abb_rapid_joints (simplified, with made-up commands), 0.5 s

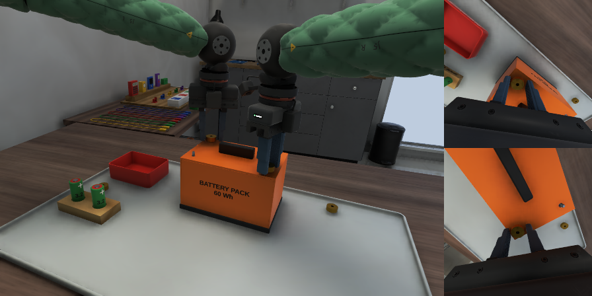R joints 108 38 -109 95 -77 81 -18, 838 -177 153, 0 0 -100, 95 -32 0, 33. L joints 110 14 -118 71 -64 75 75, 932 -13 153, -1 0 -100, 44 -90 0, 33. Torso joints 516. Camera 333 -270 389, 86 33 -38, 38 -93 5
T_ROB_R: MoveAbsJ [107.7,38.1,-109.1,94.6,-77.2,81.0,-18.3], v10, fine, tool0;
T_ROB_R: g_MoveTo 33.2;
T_ROB_L: MoveAbsJ [109.8,13.6,-118.2,71.3,-63.8,75.4,75.4], v10, fine, tool0;
T_ROB_L: g_MoveTo 32.9;
Set_torso [516.3];

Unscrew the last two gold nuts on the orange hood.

T_ROB_R: MoveAbsJ [110.7,37.3,-113.6,94.7,-74.5,78.0,45.4], v40, fine, tool0;
T_ROB_L: MoveAbsJ [106.2,15.2,-111.6,71.4,-70.0,79.2,13.0], v60, fine, tool0;
